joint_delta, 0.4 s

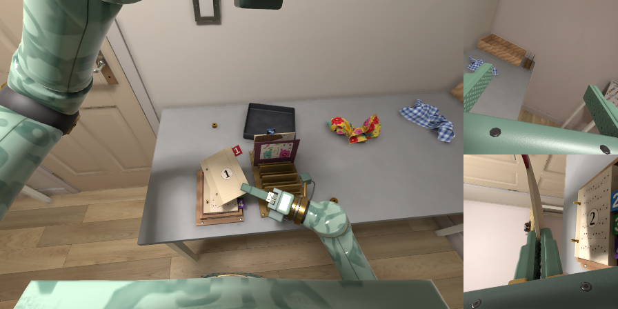R joints -15 13 -12 121 -114 55 -20, 348 -39 138, 46 88 -12, 30 -28 -91, 4. L joints 83 15 -46 123 -128 59 23, 354 -117 575, 15 -99 -7, -96 -16 23, 110. Torso joints 367. Base. Head 0 54. Camera 129 0 594, 59 0 -81, 0 -100 0

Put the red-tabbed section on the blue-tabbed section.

R409378490447517397497501 L499500500501499500500500 B500500500
